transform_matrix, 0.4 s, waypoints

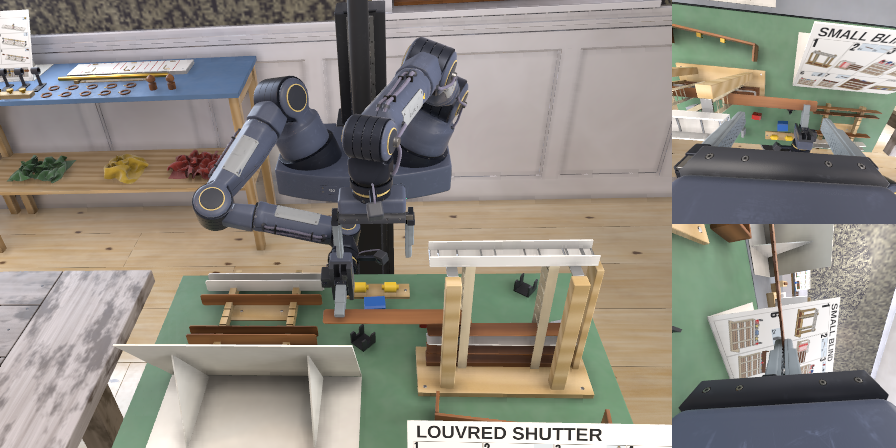R 584 -35 149, 98 0 -17, 17 0 98, 2. L 635 43 358, 0 0 -100, 0 -100 0, 110. Base. Camera 1456 75 1019, -80 -9 -59, -7 100 -7
right matrix: 0.002 0.173 0.985 0.584 1.000 -0.003 -0.001 -0.035 0.003 0.985 -0.173 0.149; gripper: 0.002
left matrix: 1.000 0.000 -0.002 0.635 0.000 -1.000 0.002 0.043 -0.002 -0.002 -1.000 0.358; gripper: 0.110
base: 0.000 0.000 0.000

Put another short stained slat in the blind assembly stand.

right matrix: 0.001 0.174 0.985 0.583 1.000 -0.003 0.000 0.122 0.002 0.985 -0.174 0.149; gripper: 0.000
left matrix: 1.000 0.000 -0.001 0.635 0.000 -1.000 0.000 0.043 -0.001 0.000 -1.000 0.358
